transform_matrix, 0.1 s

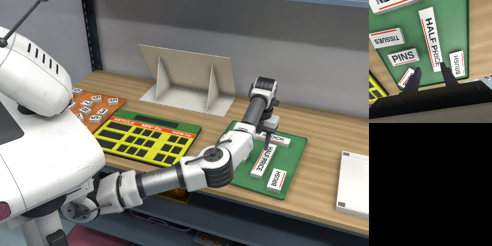R 872 -47 985, 0 1 -100, 43 -90 -1, 48. Base. Camera -7 -773 1801, 51 67 -55, 79 -61 -1
matrix: 0.905 0.426 0.000 0.872 0.426 -0.905 0.009 -0.047 0.004 -0.008 -1.000 0.985; gripper: 0.048
base: 0.000 0.000 0.000

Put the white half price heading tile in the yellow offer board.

matrix: 0.902 0.432 0.008 0.896 0.432 -0.902 0.005 -0.047 0.009 -0.001 -1.000 0.959; gripper: 0.047
